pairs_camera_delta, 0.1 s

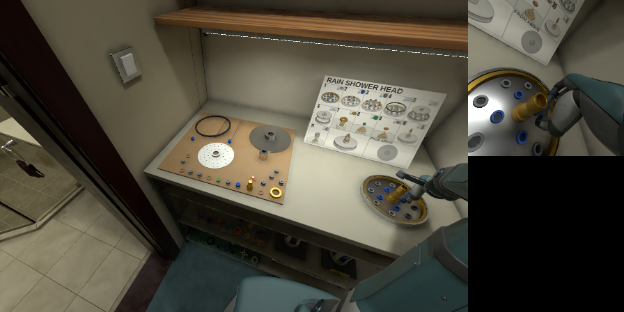R 606 143 631, 2 69 73, 78 -46 42, 4, tips 18 33 106, 19 59 108, 6 44 64. Base. Camera 581, 0 -70 -72

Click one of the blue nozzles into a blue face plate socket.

position x=+0 y=+9 z=+9 rotation rx=-0.1 ry=+0.1 rz=+0.0 grip=-4 thumb thumb_x=+0 thumb_y=+2 thumb_z=-1 index index_x=+1 index_y=-4 index_z=-2 middle middle_x=+0 middle_y=+0 middle_z=+0
